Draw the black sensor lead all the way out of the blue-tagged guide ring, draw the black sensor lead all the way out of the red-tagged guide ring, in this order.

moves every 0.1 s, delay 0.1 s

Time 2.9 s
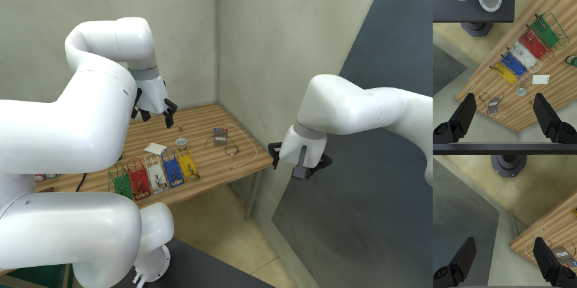C542 R553605339500600500408500539089e584552237 L445584374500600500408500539089e452558276

hold
L503502502500501500500
L508505505500503501493
L517511512501507503500
L527517519502512504491
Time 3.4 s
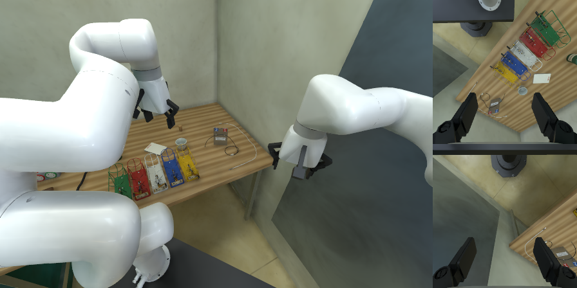C542 R553605339500600500408500539089e584552237 L447585375499600501409499542082e452558276

L535522525502515505500
L540525529502517506493
L542526530502518506500
L543527531503519506494
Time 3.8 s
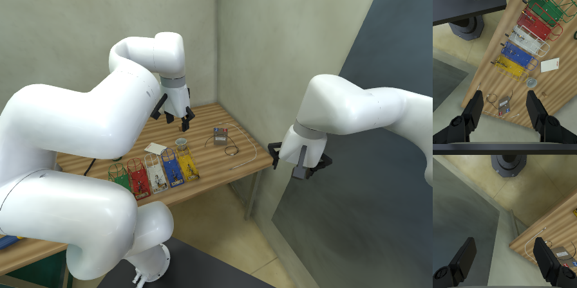C542 R553605339500600500408500539089e584552237 L460594385492600503420492559069e450556281

L542527531503519506500
L543528531503519506493
L542528531503519506500
L541529532503519506494
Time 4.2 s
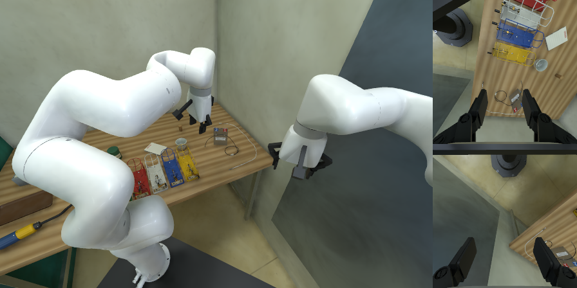C542 R553605339500600500408500539089e584552237 L475603396486599508436485575057e447553292

L541529532504518506500
L541530532503518505494
L541530532503519505500
L539531533503519506494
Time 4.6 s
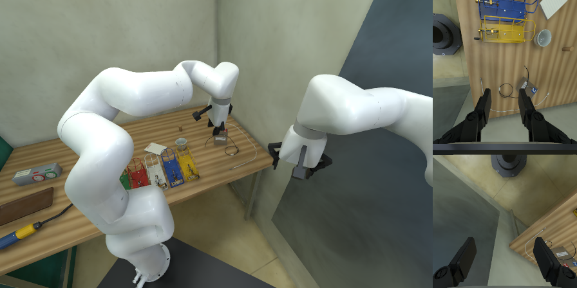C542 R553605339500600500408500539089e584552237 L493616410481597516461478590045e441553312

L539532532504519506500
L539533532504518506496
L536534533503518506500
L534537533503518506500
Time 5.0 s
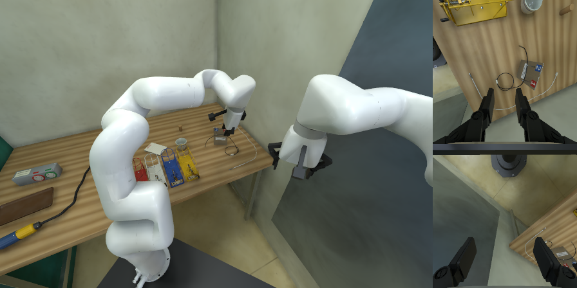C542 R553605339500600500408500539089e584552237 L509629423478595524487473595036e442561335

L530537532503518506500e518530535
L527536530503517506500
L520530525503514504500
L513521516503510503500
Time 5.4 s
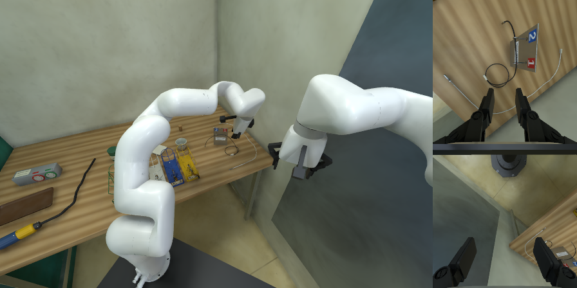C542 R553606339500600500408500539089e584552237 L520643434477592531512471595036e449573349

L506511510
hold
hold
hold
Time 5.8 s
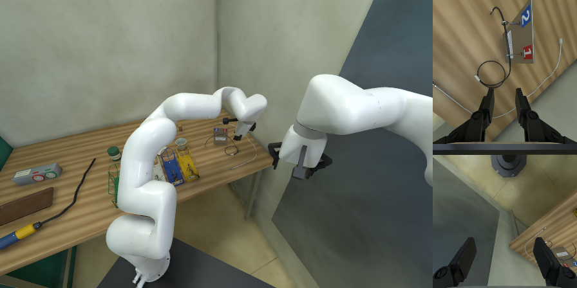C542 R553606339500600500408500539089e584552237 L523648437477591534519470593036e452578353

hold
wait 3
L499499501
hold
hold
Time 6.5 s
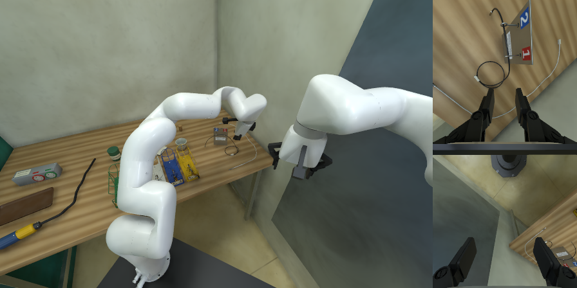C542 R553605339500600500408500539089e584552237 L523647438478591535518469593036e452577352

hold
L500501500
L499505502500501500500
L497510504
L494519508
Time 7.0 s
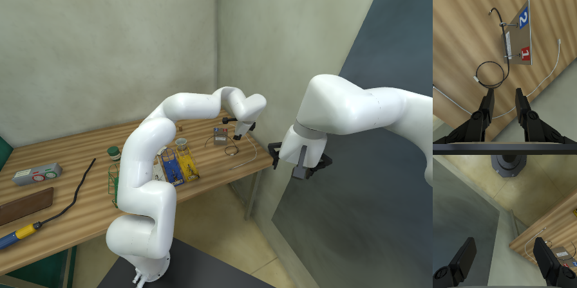C542 R553605339500600500408500539089e584552237 L522648438478591535519469593035e452577353

L494524511
L494526512
L495524511
L495521510
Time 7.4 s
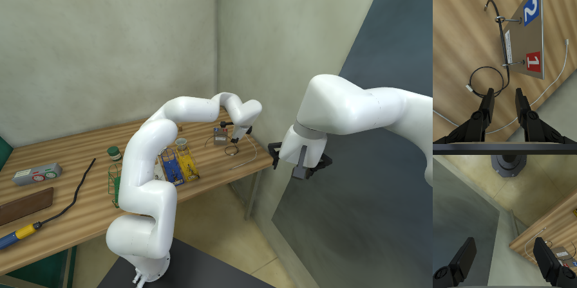C542 R553606339500600500408500539089e584552237 L520657443478591535519469593036e452581355

L496520508500501499500e496509508
L496516506e496508507
L496512505
L500507502
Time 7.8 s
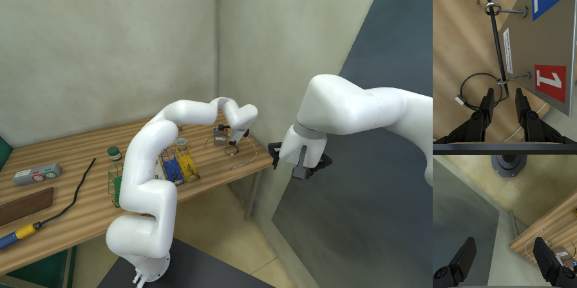C542 R553605339500600500408500539089e584552237 L518664446478591535519469593036e451584358

L499503501
hold
L499500500500500500464
hold
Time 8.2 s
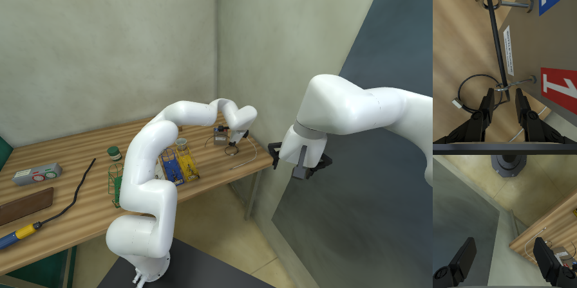C542 R553605339500600500408500539089e584552237 L518666446479591535520469593036e451585359

hold
hold
hold
hold
